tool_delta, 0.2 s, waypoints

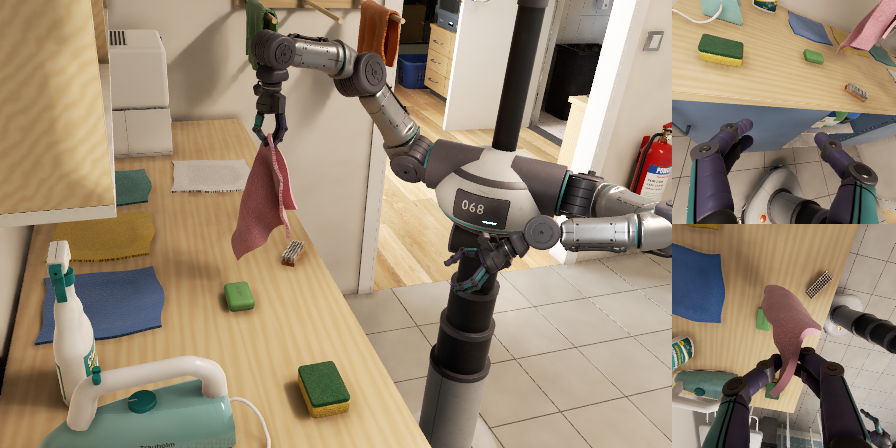R -103 416 1103, -3 100 -1, 82 3 57, 1, tips 0 -6 96, 8 7 97, -8 7 97. L 250 593 942, -81 58 4, -14 -26 96, 50, tips 0 31 96, 8 -30 97, -8 -30 97. Camera 740, 3 47 88, 100 -6 0

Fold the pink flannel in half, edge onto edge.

R476497500500499480499t500502499i500498499m500498500 L512510516489511511501t500501500i500499500m500499500
